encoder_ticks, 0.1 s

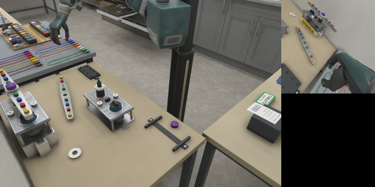R joints 109 55 -102 101 95 -55 10, 579 -152 999, -1 -1 -100, 80 60 -1, 40, tips 15 19 124, 24 74 126, 6 74 125, -9 40 65, -21 39 59. Torso joints 623. Base. Camera 514 1028 1458, -25 -76 -60, -95 32 -1
3285,2673,882,3192,3131,1421,2156,40,15,19,124,24,74,126,6,74,125,-9,40,65,-21,39,59,623,0,0,2048

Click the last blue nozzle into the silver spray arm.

3285,2674,882,3192,3131,1421,2156,40,15,20,124,24,74,125,6,74,125,-9,40,65,-21,39,59,623,0,0,1983
